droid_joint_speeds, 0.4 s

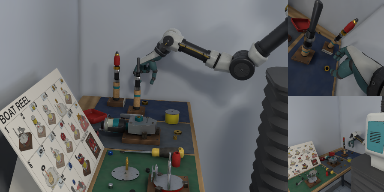R joints 34 16 77 14 -73 0, 607 -354 915, 0 0 -100, 100 -7 0, 39, tips 15 20 124, 24 74 125, 6 74 125, -10 40 66, -21 40 59. Torso joints 396. Base. Camera 368 1145 1334, 15 -94 -31, -98 -17 4

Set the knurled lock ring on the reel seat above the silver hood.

[-0.06, 0.00, -0.34, 0.04, 0.39, -0.09, 0.59, 0.000, 0.000, 0.000, 0.000, 0.000, 0.000, 0.000, 0.000, 0.000, 0.000, 0.000, 0.000, 0.000, 0.000, 0.000, 0.000, 0.000, 0.000, 0.000]
